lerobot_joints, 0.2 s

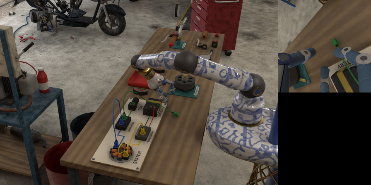R joints -29 63 -59 83 25 90 -52, 452 -93 967, -60 -20 -78, 73 27 -63, 41, tips 0 -28 146, 24 14 146, -25 14 146. Torso joints 579. Base. Camera 189 1355 1857, 24 -82 -51, -96 -28 0
{"j1.pos": -29.4, "j2.pos": 63.2, "j3.pos": -58.9, "j4.pos": 82.8, "j5.pos": 24.6, "j6.pos": 89.9, "j7.pos": -51.8, "grip.pos": 29, "thumb_x.pos": 0.0, "thumb_y.pos": -28.4, "thumb_z.pos": 146.4, "index_x.pos": 24.3, "index_y.pos": 14.4, "index_z.pos": 146.3, "middle_x.pos": -25.0, "middle_y.pos": 14.2, "middle_z.pos": 146.3, "t1.pos": 579.5, "forward.pos": 0.0, "left.pos": 0.0, "turn_left.pos": 0.0}

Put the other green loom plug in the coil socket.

{"j1.pos": -28.8, "j2.pos": 64.3, "j3.pos": -58.9, "j4.pos": 82.9, "j5.pos": 24.1, "j6.pos": 89.8, "j7.pos": -51.3, "grip.pos": 29, "thumb_x.pos": 0.0, "thumb_y.pos": -28.8, "thumb_z.pos": 146.4, "index_x.pos": 24.5, "index_y.pos": 14.7, "index_z.pos": 146.5, "middle_x.pos": -25.0, "middle_y.pos": 14.2, "middle_z.pos": 146.3, "t1.pos": 579.5, "forward.pos": 0.0, "left.pos": 0.0, "turn_left.pos": 0.0}
